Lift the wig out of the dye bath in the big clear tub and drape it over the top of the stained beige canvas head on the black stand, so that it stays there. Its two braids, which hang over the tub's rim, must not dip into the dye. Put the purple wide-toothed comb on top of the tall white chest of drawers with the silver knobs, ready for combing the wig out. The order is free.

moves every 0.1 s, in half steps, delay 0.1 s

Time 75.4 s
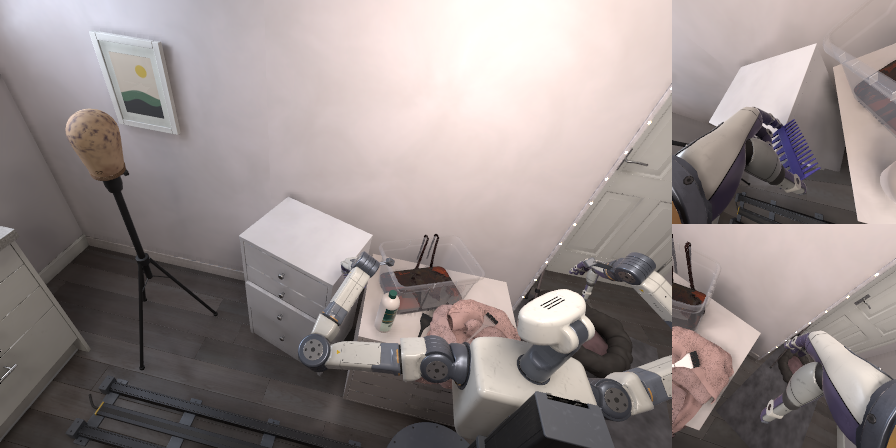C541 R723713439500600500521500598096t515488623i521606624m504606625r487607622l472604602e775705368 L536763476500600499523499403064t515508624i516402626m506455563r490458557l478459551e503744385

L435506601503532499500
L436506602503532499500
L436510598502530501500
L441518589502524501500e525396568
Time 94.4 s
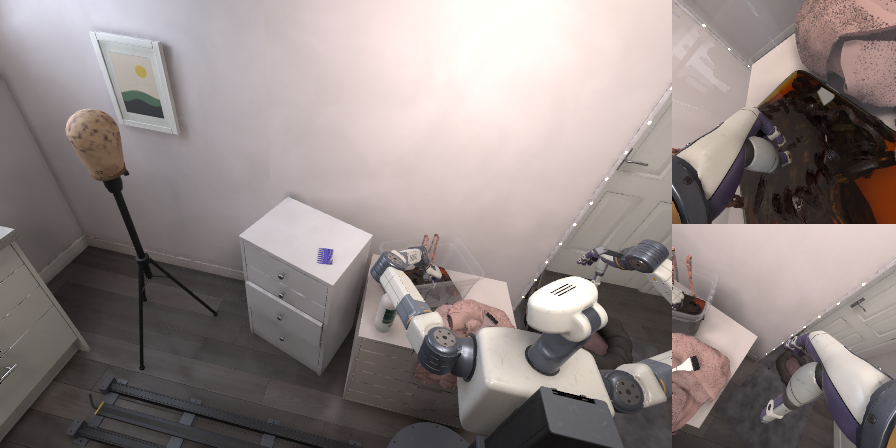C541 R723701439500600500521500598096t515488623i521606624m504606625r487607622l472604602e775693368 L632809508498600500400498491000t515464625i517448626m507455563r490457556l478458551e562724453

L499450502e489460499
L500438500
L500428500
L500412500
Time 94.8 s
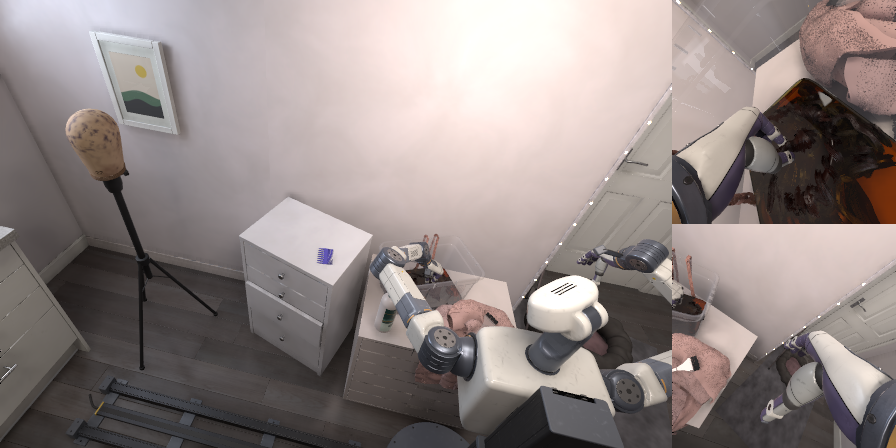C541 R723701439500600500521500598096t515488623i521606624m504606625r487607622l472604602e775692368 L632801508498600501400498491000t515464625i517448626m507455563r490457556l478458551e560718453

L499392502e481434492
L500382500e486428492
L501380498e487436491
L501378498e490438490
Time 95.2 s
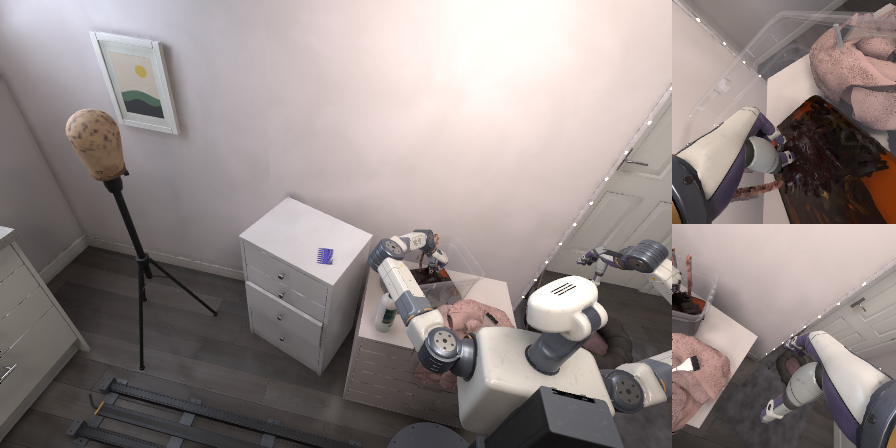C541 R723701439500600500521500598096t515488623i521606624m504606625r487607622l472604602e775693368 L632782508498600501400498491000t515464625i517448626m507455563r490457556l478458551e556706452

L500382500e491440486
L500380500e496442486
L500380500e499450488
L500378500e500452487
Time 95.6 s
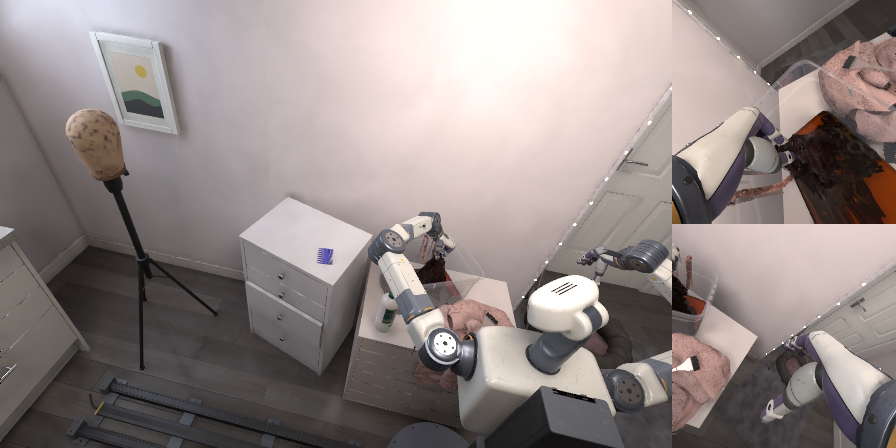C541 R723701439500600500521500598096t515488623i521606624m504606625r487607622l472604602e775692368 L632758508498600501400498491000t515464625i517448626m507455563r490457556l478458551e554695450

L500378500500498496500e500452487
L500378500499496493500e500452484
L497380501501494489500e496458482
L498380499502494488500e494462481
